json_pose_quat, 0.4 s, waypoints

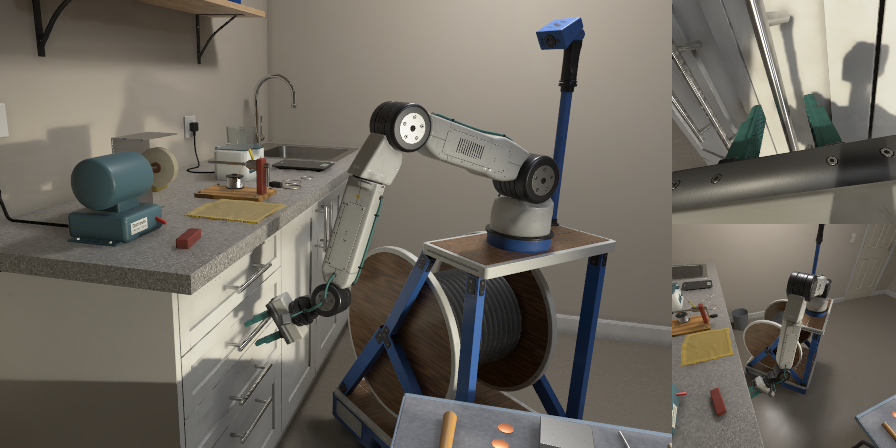R 60 -741 34, -61 -61 -50, -36 -36 86, 44. Camera 1260 -1240 657, -83 50 -26, 51 86 2
{"arm": {"position": [0.060, -0.741, 0.034], "rotation": [0.460, 0.802, -0.330, -0.188], "gripper": 0.044}}

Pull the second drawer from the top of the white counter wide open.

{"arm": {"position": [0.059, -0.741, 0.034], "gripper": 0.009}}
